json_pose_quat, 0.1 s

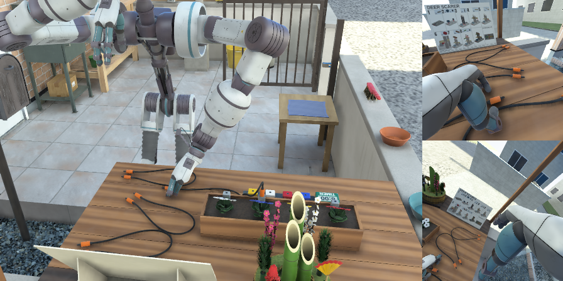R 597 69 566, 1 0 -100, 100 0 1, 119, tips 21 -14 152, 30 130 154, 6 130 155. L 536 196 2, 0 -45 -89, -100 -2 1, 28, tips 24 -24 133, 25 -91 135, 9 -55 92. Camera 1709 598 926, -85 -17 -50, -19 98 -2
{"right": {"position": [0.597, 0.069, 0.566], "rotation": [0.003, 0.707, 0.708, 0.002], "gripper": 0.119, "thumb": [0.021, -0.014, 0.152], "index": [0.030, 0.130, 0.154], "middle": [0.006, 0.130, 0.155]}, "left": {"position": [0.536, 0.196, 0.002], "rotation": [0.166, 0.695, -0.681, 0.162], "gripper": 0.028, "thumb": [0.024, -0.024, 0.133], "index": [0.025, -0.091, 0.135], "middle": [0.009, -0.055, 0.092]}}

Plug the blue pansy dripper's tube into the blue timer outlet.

{"right": {"position": [0.598, 0.069, 0.566]}, "left": {"position": [0.532, 0.195, 0.000], "rotation": [0.164, 0.696, -0.680, 0.165], "gripper": 0.030, "thumb": [0.023, -0.022, 0.135], "index": [0.025, -0.092, 0.135], "middle": [0.009, -0.055, 0.093]}}
